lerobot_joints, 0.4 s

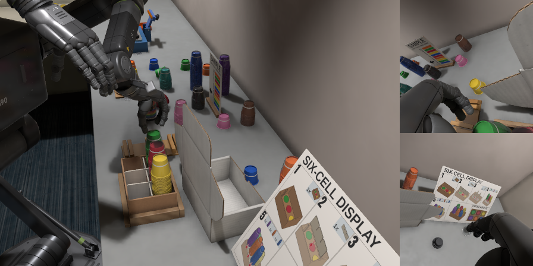R joints 120 41 -68 98 -96 106 -126, 464 -187 439, 0 0 -100, 100 0 0, 96, tips 15 -12 123, 21 106 124, 4 106 125, -13 107 122, -28 104 102. L joints 124 10 -118 98 100 -98 148, 457 90 185, -1 0 -100, -31 -95 0, 40, tips 15 -18 125, 24 -73 125, 6 -72 125, -10 -43 56, -22 -41 51. Torso joints 259. Base. Camera 887 -739 745, -28 80 -54, 94 34 0
{"right_j1.pos": 120.4, "right_j2.pos": 41.3, "right_j3.pos": -67.7, "right_j4.pos": 98.3, "right_j5.pos": -96.1, "right_j6.pos": 106.0, "right_j7.pos": -125.5, "right_grip.pos": 100, "right_thumb_x.pos": 15.0, "right_thumb_y.pos": -12.0, "right_thumb_z.pos": 123.1, "right_index_x.pos": 21.1, "right_index_y.pos": 105.6, "right_index_z.pos": 124.2, "right_middle_x.pos": 4.0, "right_middle_y.pos": 106.3, "right_middle_z.pos": 125.3, "right_ring_x.pos": -12.5, "right_ring_y.pos": 106.7, "right_ring_z.pos": 121.6, "right_little_x.pos": -28.1, "right_little_y.pos": 104.4, "right_little_z.pos": 102.2, "left_j1.pos": 124.3, "left_j2.pos": 10.2, "left_j3.pos": -118.2, "left_j4.pos": 97.9, "left_j5.pos": 99.6, "left_j6.pos": -98.2, "left_j7.pos": 148.3, "left_grip.pos": 41, "left_thumb_x.pos": 14.6, "left_thumb_y.pos": -17.8, "left_thumb_z.pos": 124.6, "left_index_x.pos": 23.7, "left_index_y.pos": -72.5, "left_index_z.pos": 125.3, "left_middle_x.pos": 6.0, "left_middle_y.pos": -72.1, "left_middle_z.pos": 125.3, "left_ring_x.pos": -10.3, "left_ring_y.pos": -42.9, "left_ring_z.pos": 56.2, "left_little_x.pos": -21.9, "left_little_y.pos": -41.4, "left_little_z.pos": 51.5, "t1.pos": 258.7, "forward.pos": 0.0, "left.pos": 0.0, "turn_left.pos": 0.0}

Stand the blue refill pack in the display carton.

{"right_j1.pos": 120.5, "right_j2.pos": 41.3, "right_j3.pos": -67.7, "right_j4.pos": 98.2, "right_j5.pos": -96.1, "right_j6.pos": 106.0, "right_j7.pos": -125.6, "right_grip.pos": 100, "right_thumb_x.pos": 14.9, "right_thumb_y.pos": -12.0, "right_thumb_z.pos": 123.1, "right_index_x.pos": 21.1, "right_index_y.pos": 105.6, "right_index_z.pos": 124.3, "right_middle_x.pos": 3.9, "right_middle_y.pos": 106.3, "right_middle_z.pos": 125.3, "right_ring_x.pos": -12.6, "right_ring_y.pos": 106.7, "right_ring_z.pos": 121.6, "right_little_x.pos": -28.2, "right_little_y.pos": 104.3, "right_little_z.pos": 102.2, "left_j1.pos": 132.6, "left_j2.pos": 29.2, "left_j3.pos": -122.7, "left_j4.pos": 118.1, "left_j5.pos": 93.2, "left_j6.pos": -95.5, "left_j7.pos": 142.6, "left_grip.pos": 69, "left_thumb_x.pos": 14.5, "left_thumb_y.pos": -5.3, "left_thumb_z.pos": 124.6, "left_index_x.pos": 23.7, "left_index_y.pos": -87.0, "left_index_z.pos": 125.4, "left_middle_x.pos": 6.0, "left_middle_y.pos": -87.5, "left_middle_z.pos": 125.3, "left_ring_x.pos": -10.2, "left_ring_y.pos": -39.7, "left_ring_z.pos": 62.3, "left_little_x.pos": -21.1, "left_little_y.pos": -38.4, "left_little_z.pos": 56.7, "t1.pos": 258.2, "forward.pos": 0.0, "left.pos": -0.1, "turn_left.pos": 0.0}
